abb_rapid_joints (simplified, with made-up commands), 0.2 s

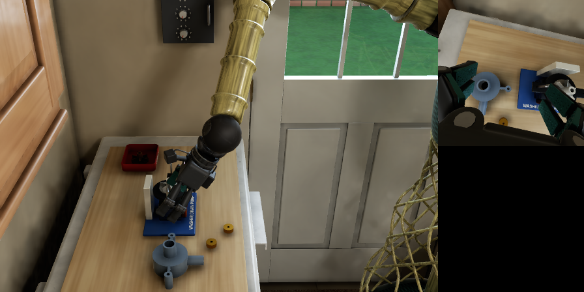R joints 111 15 40 88 -104 -50 -71, 918 -64 1018, 49 -24 -84, -45 -89 -1, 112. Torso joints 803. Base. Camera 1138 869 1738, -30 -81 -51, -94 35 0
MoveAbsJ [111.0,14.8,39.6,88.4,-103.7,-49.8,-71.3], v10, fine, tool0;
g_MoveTo 112.0;
Set_torso [802.9];
Set_base [0.0,0.0,0.0];

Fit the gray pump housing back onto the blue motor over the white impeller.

MoveAbsJ [109.3,11.5,40.3,85.8,-103.7,-50.3,-70.0], v200, fine, tool0;
